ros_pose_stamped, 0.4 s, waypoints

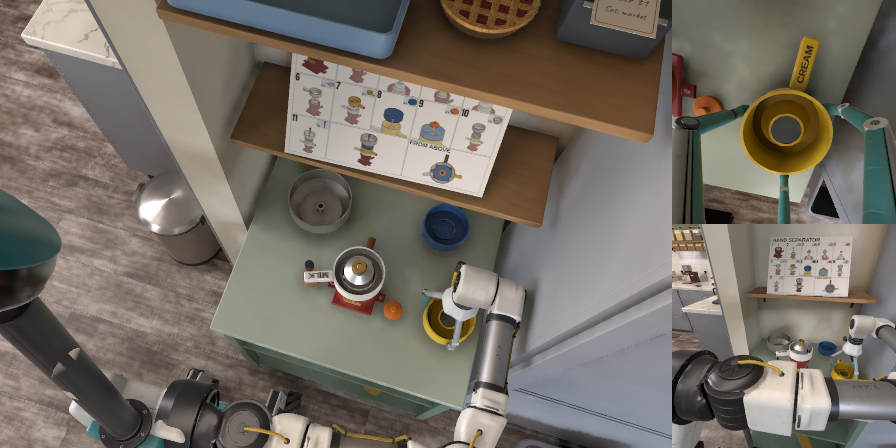R 462 -577 48, 0 0 -100, -33 -94 0, 118, tips 0 -62 199, 58 35 199, -57 33 199. Base. Camera 84 -379 1474, 37 9 -93, 23 -97 0
pose: {position: {x: 0.4625, y: -0.5771, z: 0.0476}, orientation: {x: -0.986, y: 0.167, z: 0.000, w: 0.002}}
gripper: {position: 0.1176}
thumb: {thumb_x: 0.0000, thumb_y: -0.0621, thumb_z: 0.1990}
index: {index_x: 0.0579, index_y: 0.0347, index_z: 0.1994}
middle: {middle_x: -0.0568, middle_y: 0.0334, middle_z: 0.1993}
base: {forward: 0.0000, left: 0.0000, turn_left: 0.000}

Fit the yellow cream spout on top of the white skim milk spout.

pose: {position: {x: 0.4695, y: -0.5079, z: 0.1694}, orientation: {x: -0.922, y: 0.387, z: -0.002, w: 0.002}}
gripper: {position: 0.1037}
thumb: {thumb_x: 0.0000, thumb_y: -0.0376, thumb_z: 0.1983}
index: {index_x: 0.0250, index_y: 0.0135, index_z: 0.1974}
middle: {middle_x: -0.0249, middle_y: 0.0142, middle_z: 0.1973}
base: {forward: 0.0000, left: -0.0001, turn_left: 0.000}
